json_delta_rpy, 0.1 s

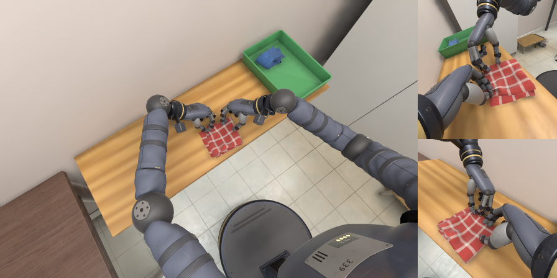R 549 -22 37, -12 38 -92, 93 37 4, 28, tips 15 25 125, 24 68 125, 6 69 125, -10 41 66, -21 39 60. L 581 54 19, -35 -12 -93, -9 99 -10, 3, tips 16 -39 124, 21 -53 123, 3 -63 127, -9 -40 66, -21 -39 60. Base. Camera 303 191 751, 31 -16 -94, -48 -88 -1

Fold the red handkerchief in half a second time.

{"right": {"grip": 0.29}, "left": {"position": {"x": 0.1, "y": 2.8, "z": 0.5}, "grip": 0.00, "middle": {"middle_x": 0.8, "middle_y": 3.1, "middle_z": -0.6}}}
